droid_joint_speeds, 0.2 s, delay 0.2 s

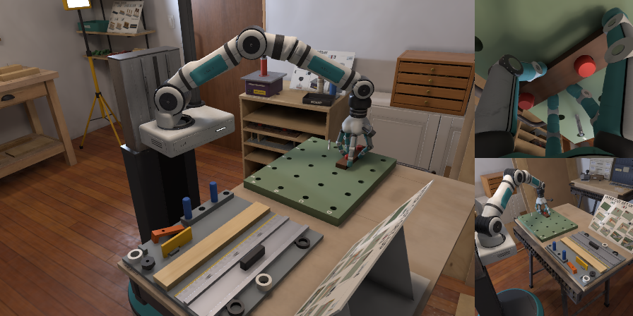R joints -39 52 67 -1 63 -145, 583 423 911, -1 -2 -100, -100 -8 1, 38, tips 0 -29 146, 90 -31 144, 17 20 146, -17 20 146, -95 -31 143. Torso joints 670. Base. Camera 1155 -700 1523, -65 60 -46, 70 72 -5

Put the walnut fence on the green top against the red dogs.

[0.00, 0.01, 0.00, 0.00, -0.01, 0.00, 0.84, 0.000, -0.141, 0.088, 0.005, -0.006, -0.005, 0.020, 0.125, 0.070, -0.039, 0.096, 0.055, 0.018, 0.007, 0.017, 0.000, 0.000, 0.000, 0.00]
